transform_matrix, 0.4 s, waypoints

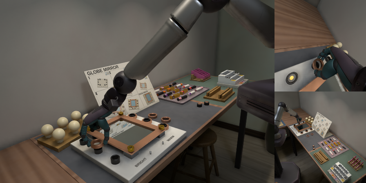R 228 652 66, 0 0 -100, 27 96 0, 40, tips 15 18 124, 24 73 125, 6 73 125, -10 42 56, -22 42 51. Base. Camera -394 640 436, 93 -22 -31, -24 -97 -6
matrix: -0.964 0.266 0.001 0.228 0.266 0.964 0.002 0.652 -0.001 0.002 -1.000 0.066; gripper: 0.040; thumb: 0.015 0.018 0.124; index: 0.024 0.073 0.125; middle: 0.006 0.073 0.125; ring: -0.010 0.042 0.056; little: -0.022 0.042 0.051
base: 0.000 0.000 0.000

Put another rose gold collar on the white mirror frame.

matrix: -0.964 0.266 0.001 0.229 0.266 0.964 0.002 0.651 -0.001 0.002 -1.000 0.060; gripper: 0.025; thumb: 0.016 0.036 0.121; index: 0.023 0.064 0.123; middle: 0.006 0.065 0.123; little: -0.021 0.041 0.051
